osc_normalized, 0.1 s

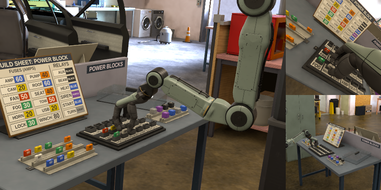R 518 103 56, 0 0 -100, 100 3 0, 24, tips 19 35 149, 30 78 150, 8 78 150, -13 48 79. Base. Camera -454 1342 613, 57 -78 -25, -80 -60 8

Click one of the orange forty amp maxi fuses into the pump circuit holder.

[0.002, 0.078, 0.048, 0.000, 0.000, 0.000, 0.59, 0.000, 0.000, 0.000, 0.000, 0.000, 0.000, 0.000, 0.000, 0.000, 0.000, 0.000, 0.000, 0.000, 0.000, 0.000]
